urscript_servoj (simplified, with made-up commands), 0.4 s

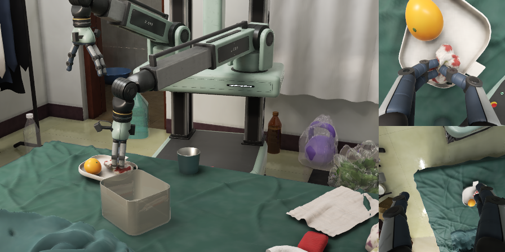R joints 24 112 55 0 -111 -99, 454 -352 288, 0 0 -100, 26 97 0, 126, tips 0 -75 146, 12 74 147, -12 74 147. L joints -26 83 258 6 -80 42, 657 -158 39, 1 -13 -99, -96 -29 3, 0, tips 0 4 141, 12 -13 146, -12 -14 144. Torso joints 272. Camera 1955 406 647, -92 -23 -33, -25 97 0
right: servoj([0.4216, 1.9462, 0.055, -0.0004, -1.9426, -1.7319])
right: rq_move(0)
right: set_thumb([0.000, -0.075, 0.146])
right: set_index([0.012, 0.074, 0.147])
right: set_middle([-0.012, 0.074, 0.147])
left: servoj([-0.4567, 1.4571, 0.258, 0.1132, -1.3938, 0.7346])
left: rq_move(255)
left: set_thumb([0.000, 0.004, 0.141])
left: set_index([0.012, -0.013, 0.146])
left: set_middle([-0.012, -0.014, 0.144])
set_torso([0.272])

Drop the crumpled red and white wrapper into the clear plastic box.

left: servoj([-0.4191, 1.5553, 0.229, 0.0405, -1.2842, 0.7011])
left: set_thumb([0.000, -0.016, 0.129])
left: set_index([0.012, 0.011, 0.135])
left: set_middle([-0.012, -0.001, 0.139])
